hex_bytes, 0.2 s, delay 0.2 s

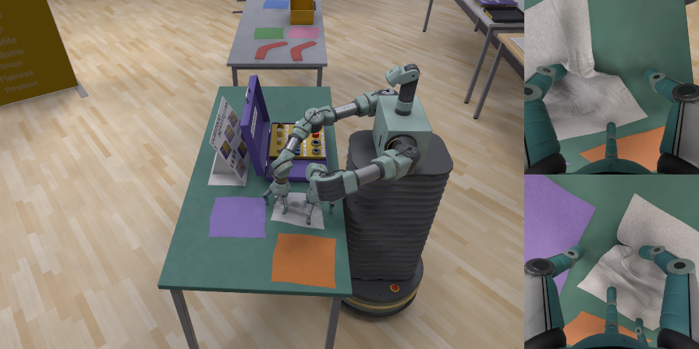R 30 1334 1317, -7 100 0, 99 7 -8, 88, tips 0 -52 147, 45 26 147, -45 26 147. L 203 1339 1267, 7 100 0, 99 -7 -8, 124, tips 0 59 147, 65 -37 143, -65 -39 143. Base. Camera 1354, -2 66 75, 100 4 0

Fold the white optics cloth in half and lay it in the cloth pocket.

7FF7F080D8008008005E180080080080080080080080080081181F80C80080080045F8008008007CB81380B841826809800800800
